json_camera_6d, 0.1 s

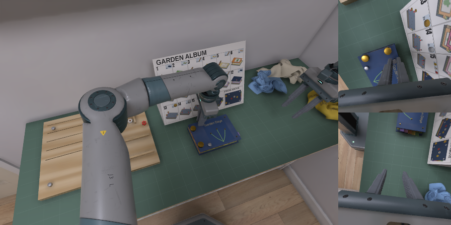R 492 -11 727, -26 62 74, -32 -78 54, 50. L 135 37 774, -1 57 82, -15 -81 57, 14. Base. Camera 1522, 1 -57 -82
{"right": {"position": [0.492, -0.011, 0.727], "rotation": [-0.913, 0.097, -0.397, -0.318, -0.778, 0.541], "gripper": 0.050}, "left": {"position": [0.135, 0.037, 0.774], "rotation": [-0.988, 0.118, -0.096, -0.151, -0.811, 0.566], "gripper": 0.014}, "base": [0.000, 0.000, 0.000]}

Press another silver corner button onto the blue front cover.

{"right": {"position": [0.492, -0.011, 0.727], "rotation": [-0.913, 0.098, -0.396, -0.318, -0.778, 0.541], "gripper": 0.050}, "left": {"position": [0.134, 0.039, 0.778], "rotation": [-0.988, 0.117, -0.095, -0.151, -0.810, 0.566], "gripper": 0.000}, "base": [0.000, 0.000, 0.000]}
